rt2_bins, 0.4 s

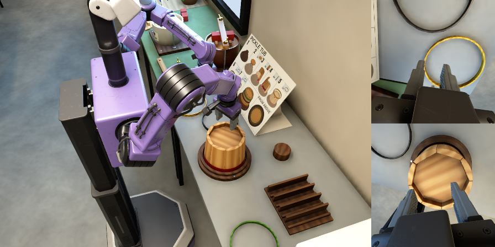R 408 -82 226, 7 12 -99, 49 -87 -7, 60. L 423 249 121, -1 0 -100, -99 -11 1, 30. Base. Camera 101 -835 1084, 13 67 -73, 97 -24 -5

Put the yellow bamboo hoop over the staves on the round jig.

0 131 78 126 137 105 227 38 133 139 90 127 127 100 174 128 128 128
